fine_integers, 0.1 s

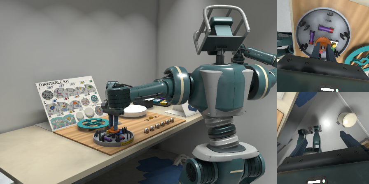R 307 -293 263, -1 0 -100, 0 -100 0, 110. L 207 480 76, 0 0 -100, 81 59 0, 21. Base. Camera -1096 687 531, 95 -25 -20, -25 -97 1
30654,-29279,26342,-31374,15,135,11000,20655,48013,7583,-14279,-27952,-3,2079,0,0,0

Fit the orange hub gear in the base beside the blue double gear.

30650,-29281,26341,-31372,16,136,11000,20655,48013,6583,-14277,-27948,4,0,-15,11,1
